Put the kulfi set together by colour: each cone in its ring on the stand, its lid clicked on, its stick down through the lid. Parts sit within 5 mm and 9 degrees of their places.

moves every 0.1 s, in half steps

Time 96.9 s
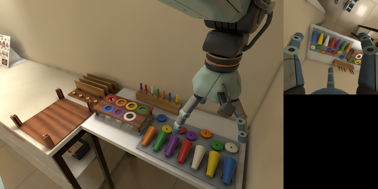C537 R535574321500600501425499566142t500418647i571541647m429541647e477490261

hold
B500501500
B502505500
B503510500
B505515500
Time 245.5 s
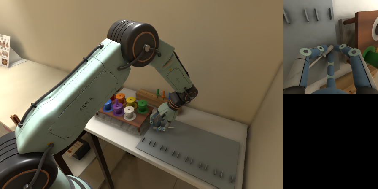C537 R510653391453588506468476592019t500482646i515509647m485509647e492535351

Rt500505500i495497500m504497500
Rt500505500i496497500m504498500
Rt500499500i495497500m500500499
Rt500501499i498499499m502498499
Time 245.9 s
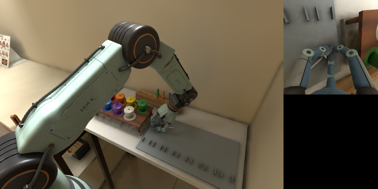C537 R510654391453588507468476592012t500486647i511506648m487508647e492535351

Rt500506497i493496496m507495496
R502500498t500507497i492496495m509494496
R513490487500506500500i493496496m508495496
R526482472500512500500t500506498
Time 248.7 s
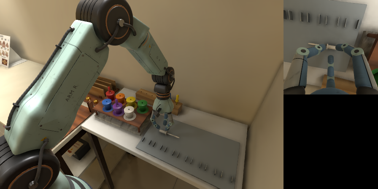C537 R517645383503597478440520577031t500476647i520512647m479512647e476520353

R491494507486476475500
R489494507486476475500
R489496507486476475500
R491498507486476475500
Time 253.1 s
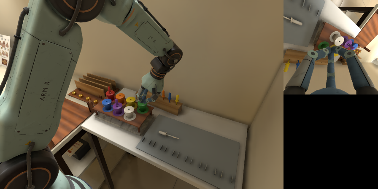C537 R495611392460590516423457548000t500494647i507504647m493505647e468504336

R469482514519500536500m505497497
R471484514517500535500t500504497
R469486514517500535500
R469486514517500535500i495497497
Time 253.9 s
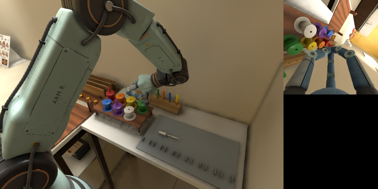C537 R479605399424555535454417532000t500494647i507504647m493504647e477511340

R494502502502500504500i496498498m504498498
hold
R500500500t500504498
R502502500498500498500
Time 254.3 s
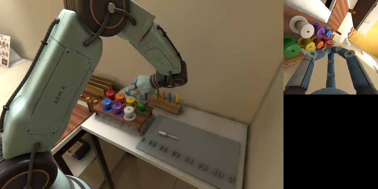C537 R478605400423554535455416531000t500494647i507505647m493505647e477511340

R515506493495500492500t500499499i500500499m500501499
R527510486491500483500t500489500i507505500m492505500
R529516486488498475500t500484500i512507500m487508500
R525520488484498469500t500486500
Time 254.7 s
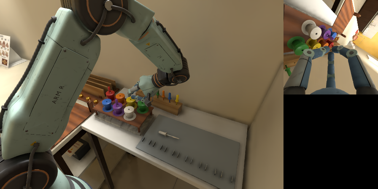C537 R483608397430564531446424536013t500485647i512508646m488508647e476510339

R523522490482500467500m492504500
R523522490482500467500m497501500
R521522489484500467500
R521524491482500467500
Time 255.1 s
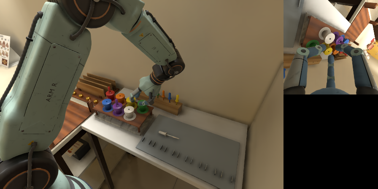C537 R489613395448583522429444544029t500477646i519512647m480512647e471506338

R521524491482500467500t500501500i500499500
R519524491482498467500m501499500
R519526491482500467500
R519526491482500467500
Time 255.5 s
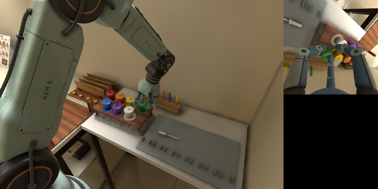C537 R494619392471595510419470550028t500478646i519511647m481511647e466504339

R519526491482500467500
R519526491482500467500
R519526491482498467500
R519526491484498467500
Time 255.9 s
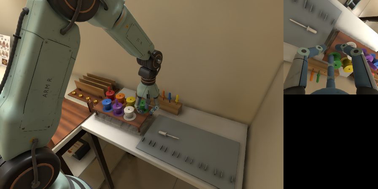C537 R498625390492600498415494552028t500478646i519511647m481511647e463504342

R519528491484500467500
R517528491482500467500
R519528491482500467500
R519528491482500467500
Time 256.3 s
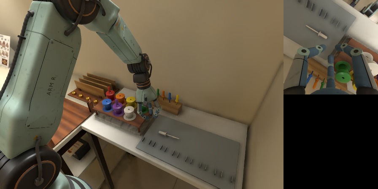C537 R504632387520597484417525550028t500478646i519511647m481511647e461507347

R519528491482500467500
R519530491482500467500
R519530491484500467500
R521530491484500467500
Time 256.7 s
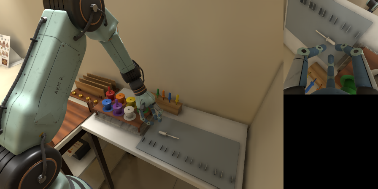C537 R508638385542586472426551545028t500478646i519511647m481511647e461514357

R523532490488498473500
R523534490491498481500
R515520493495500490500
R504506496
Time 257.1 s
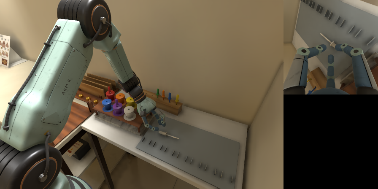C537 R513644383555577466435564540028t500478646i519511647m481511647e462521364

hold
hold
R504522496
R508542495500502502500t500503499i495497498m505497498
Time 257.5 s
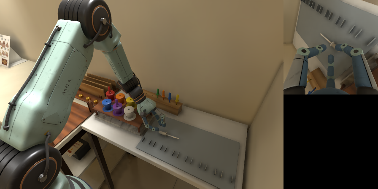C537 R513646383555577466435564540028t500478646i519511647m481511647e463522364

R506544496t500502500i498499500m501499500
R502534498502502500500t500503499i495498498m505497498
R500526500t500499501i501501501m499501501
R500520500t500500501
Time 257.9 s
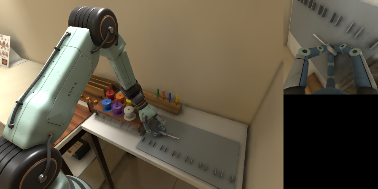C537 R514654382554577466435564542021t500481646i515509645m485509646e465528368

R500512500
hold
R500506498498500500500
Rm498502501
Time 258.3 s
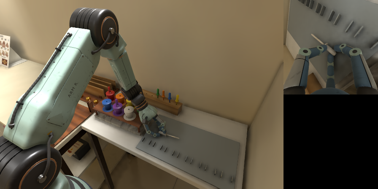C537 R514655382553578467434563542021t500480647i516508646m484508646e466528368

Ri502503501
Rm498503501
R502502498500500500500
R502500498502500504500i503504502m497504502
R502500498
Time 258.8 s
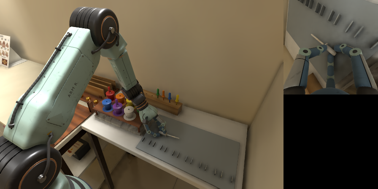C537 R514655382552579467434562542022t500480647i516509646m484509646e466528367

Rm497504502
hold
Ri503503502
Ri497498501m503498501
Ri494496497m506496497
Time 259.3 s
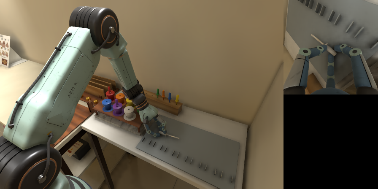C537 R514654382552579467433561543022t500480647i516509647m484509647e466528367

Ri494497497m506497497
hold
hold
Ri496499499m504499499
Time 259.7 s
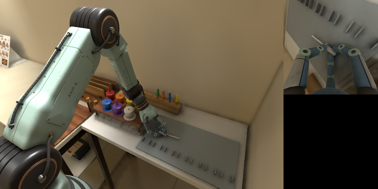C537 R515655382552579467433561542017t500480647i513506645m487507645e466528367

Rm504498498
Ri496498498
hold
Ri496499498
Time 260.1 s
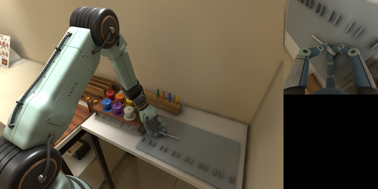C537 R514655382552579467433561542016t500480647i512505645m487505645e466528367

hold
hold
R504486496
R506472494
R508466495
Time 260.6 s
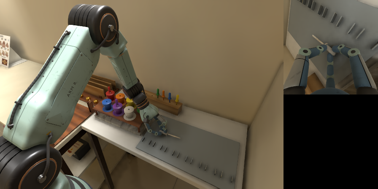C537 R515652382552579467433561542016t500480647i512505645m487505645e466525365

R508468497
R506478498
hold
R500500500
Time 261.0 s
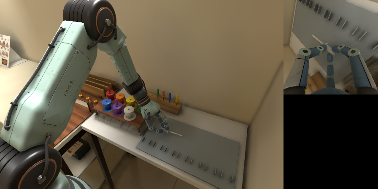C537 R516647381552579467433561542016t500480647i512505645m487505645e466522363

hold
R500496498
R506472494
R513446493502500502500
R502436496507500513500
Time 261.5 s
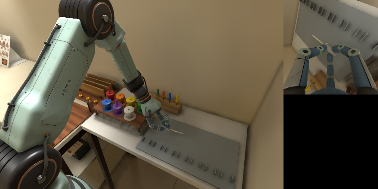C537 R518641380551580468433560543016t500480647i512505645m487505645e465518359

R488440503512500525500
R481448509516500531500
R481458511516502531500
R479464511516502531500
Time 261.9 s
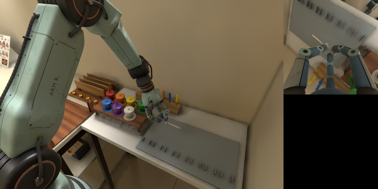C537 R514630381533591477422540548016t500480647i512505645m487505645e462508348

R479466511516500533500
R479466511516500533500
R477468512518500533500
R475468512518500533500
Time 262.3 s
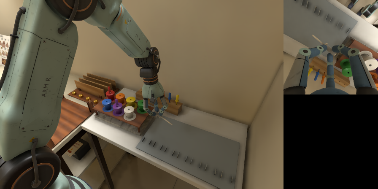C537 R508622384510599489416514552016t500480647i512505645m487505645e462503340

R475470510518500533500
R475470512516500533500
R475472514516500533500
R475474514518500533500
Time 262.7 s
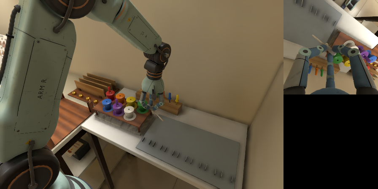C537 R502616388485599502416487552016t500480647i512505645m487505644e463502336

R473474512518500533500
R471476514518500533500
R471476514518500531500
R471478514516500533500
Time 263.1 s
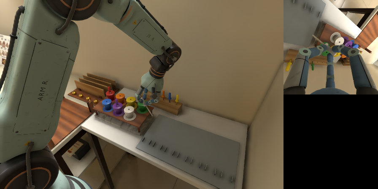C537 R495610391462591515422460548016t500480647i512506645m487505644e466502335

R471480514516500533500
R469484516518500533500
R467486518518502533500
R465488517518500533500
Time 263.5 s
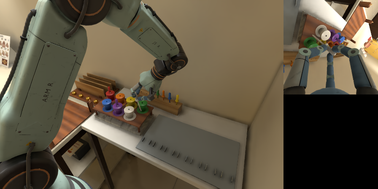C537 R487605395441577526435436542016t500480647i512505645m487505644e470505336

R463494517516500531500
R461502519512500525500
R461508519509500517500
R475508512505500508500
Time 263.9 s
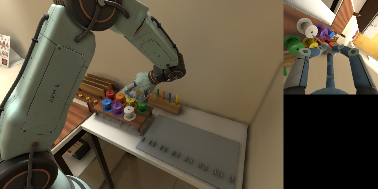C537 R478605399428562532448422535016t500480647i512505645m487505644e473508339

hold
R500500500
hold
hold
R502506494
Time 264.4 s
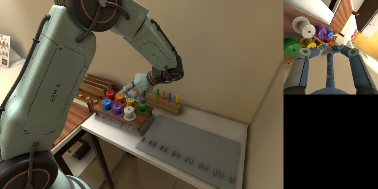C537 R477605400428561533449421534016t500480647i512505645m487505644e474509339

R505514490
R505518492
R502520498
R500512500498500498500
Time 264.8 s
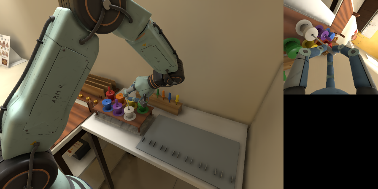C537 R478608399427561533449421534016t500480647i512505645m487505644e475510340

hold
hold
hold
R500526500
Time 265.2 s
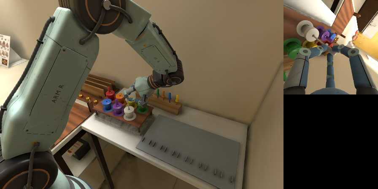C537 R478609399428561532448422534016t500480647i512505645m487505644e475510340

R500550500
R500556500
R500552500
R498540500
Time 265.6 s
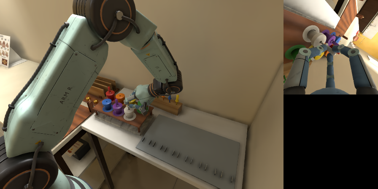C537 R478620399428561532449421534016t500480647i512505645m487505644e480516344

R500528500
R500514498
hold
hold
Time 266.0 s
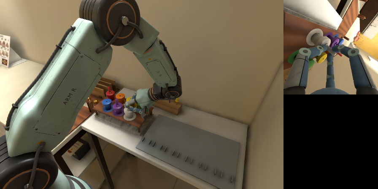C537 R478624398428561532448421534016t500480647i512506645m487505644e481518345

hold
Ri503502500m497502500
hold
hold
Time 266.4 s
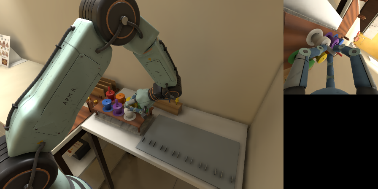C537 R478624398428561532448422534018t500480647i514507645m485506644e481518345

Ri503502500m497502500
Ri504503501m496503501
Rm497503502
Ri502502502m499502502
hold
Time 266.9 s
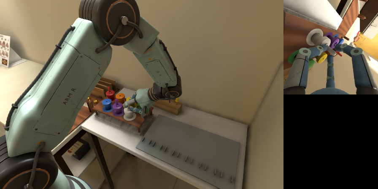C537 R478624398428562532448422534025t500480647i518510645m481510646e481518345

hold
hold
R512468497t500496500i502501500m498502500
R526440496
R551450510495502490500
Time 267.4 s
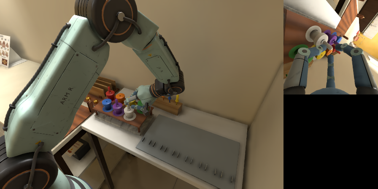C537 R481618398428562532448422534029t500477647i520511647m481511647e480515343

R574474527488504477500
R581492538482506469500
R575502538482506467500
R572506535482506467500
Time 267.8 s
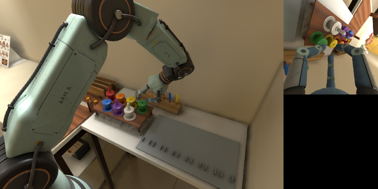C537 R496615404441576528437436543031t500476647i521511647m480512647e479515344

R574508535483506465500
R571508537483506465500
R571510537481508464500
R571512537481508464500
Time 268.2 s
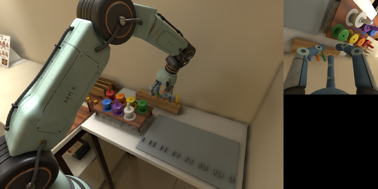C537 R514617412467593516425464555031t500476647i521511647m480512647e479519349

R571514539483506465500
R571514539483506465500
R569516537482506467500
R566516535486504473500
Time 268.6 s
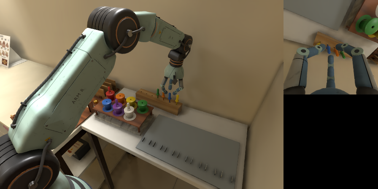C537 R529619419489599506422488561031t500476647i521511647m480512647e481529357

R554514528491502483500
R533510514497502492500
R510504505
R500500500500500498500
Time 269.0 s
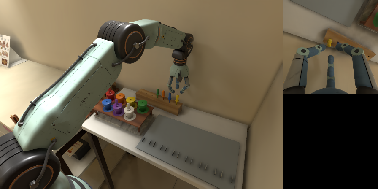C537 R539622424499600500422500563031t500476647i521511647m480512647e484536361

hold
R500504500t500506500i495498500m504497500
R504524498
R506546496t500506500m504497500
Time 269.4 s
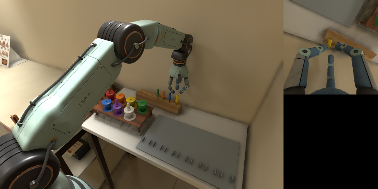C537 R539622424500600500422500563027t500479647i519511647m481511647e484537362

R504550496t500506500i495497500m505498500
R502538498t500506500i496497500m505498500
R500522500t500506500i495497500m505498500
Rt500506500i495497500m505497500
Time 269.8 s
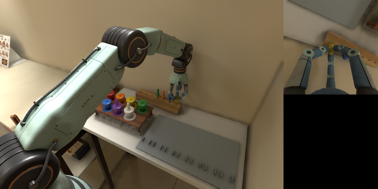C537 R540632423500600500422500563013t500487647i513507647m487508647e485540363

Rt500506500i495497500m505497500
Rt500503498i496498498m503498498
Rt500506495i491495494m508495494
Rt500510493i486492491m513492491
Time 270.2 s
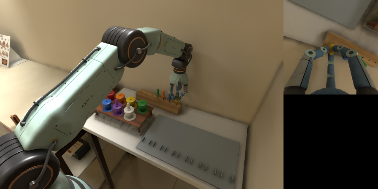C537 R540632423500600500422500563010t500489648i512507648m488507647e485540363

R500496500t500511494i486492491m514492491
R500472500i487493492
R498446500m513493492
R486430499
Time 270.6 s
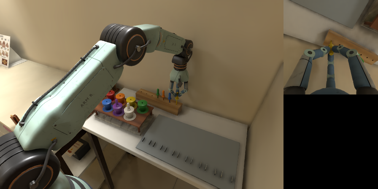C537 R540628423500600500422500563008t500490646i511506646m489507646e484538362

R468426498
R442438498
R420452498
R408462497
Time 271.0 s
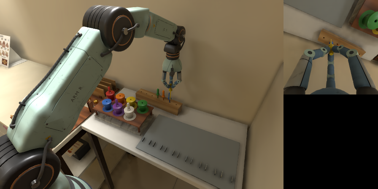C537 R528613423500600500423500563008t500490646i511506646m489507646e476524358

R406466495
R404470495
R404476495
R402480497
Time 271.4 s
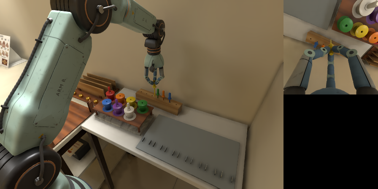C537 R506606422501600500422500563008t500490646i511506646m489507646e464512353

R400482497
R402488495
R406494495
R420500498
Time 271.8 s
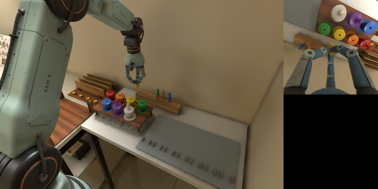C537 R487604421501600500422500563008t500490646i511506646m489507646e454505348

R438502499
R466502500
hold
hold
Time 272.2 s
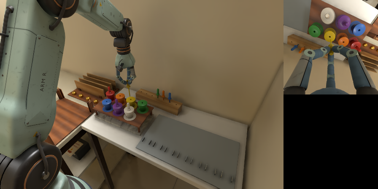C537 R476604420500600500422500563008t500490646i511506646m489507646e451503347

hold
R504510494498500502500
R509520489
R507530490
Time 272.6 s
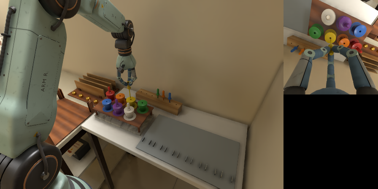C537 R477606419499600499423500563008t500490646i511506646m489507646e452504348

R502540496
R500558500
R500568502
R500558500
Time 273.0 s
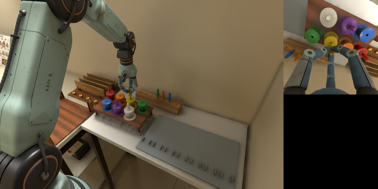C537 R477616419499600499423500563008t500490646i511506646m489507646e453507352

R500536500
R500516500
hold
hold
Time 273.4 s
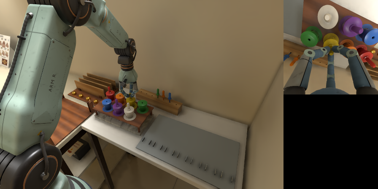C537 R477623419499600499423500563008t500490646i511506646m489507646e454509354

Rt500507497i490495494m510494495
Rt500502499i496498498m503498498
Rt500499500i501500500m499501500
Rt500497500i503502500m497502500
